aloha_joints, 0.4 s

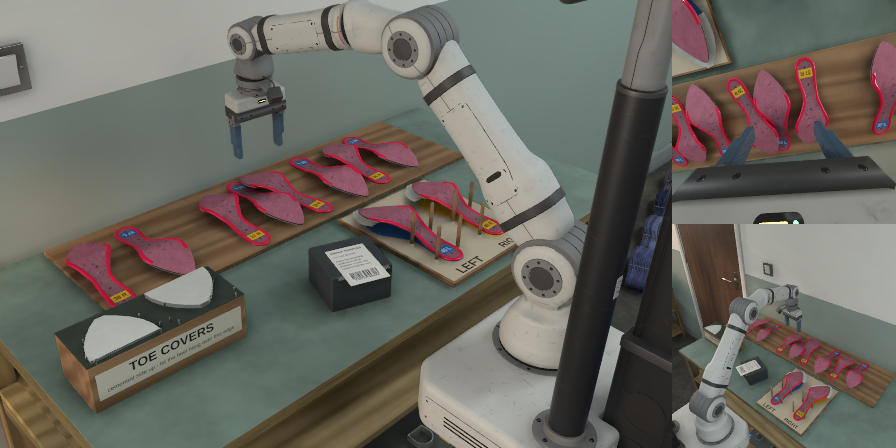R joints -8 38 68 -3 72 16, 705 84 181, 4 -4 -100, 12 99 -4, 82. Torso joints 429. Base. Camera -419 921 833, 63 -59 -51, -68 -73 1
[-0.146, 0.665, 1.190, -0.052, 1.253, 0.283, 0.75, 0.429, 0.000, 0.000, 0.000]

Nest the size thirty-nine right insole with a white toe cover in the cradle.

[-0.065, 0.813, 1.059, -0.008, 1.261, 0.059, 0.91, 0.429, 0.000, 0.000, 0.000]
